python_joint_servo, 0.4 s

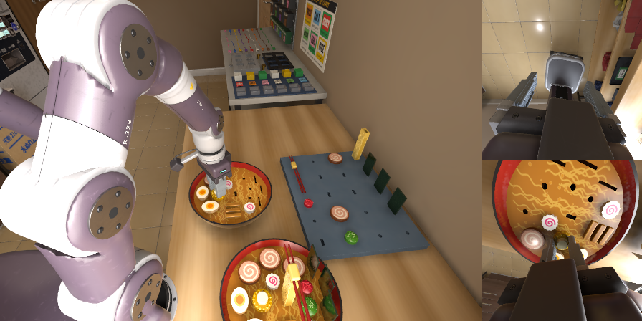R joints 13 9 21 114 -1 34 36, 378 -266 96, 2 -1 -100, -75 -66 0, 27. L joints -21 4 31 114 0 32 21, 341 78 78, 0 0 -100, 0 -100 0, 94. Torso joints 621. Base. Camera -52 -392 594, 74 10 -67, 10 -99 -3
right.servo_j([0.232, 0.162, 0.368, 1.991, -0.016, 0.600, 0.629])
right.gripper.move(0.027)
left.servo_j([-0.374, 0.067, 0.538, 1.982, 0.002, 0.554, 0.372])
left.gripper.move(0.094)
torso.move(0.621)
base.move(0.000, 0.000, 0.000)

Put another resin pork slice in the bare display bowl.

right.servo_j([0.271, 0.124, 0.335, 1.988, -0.020, 0.661, 0.570])
left.servo_j([-0.375, 0.067, 0.538, 1.981, 0.001, 0.554, 0.373])
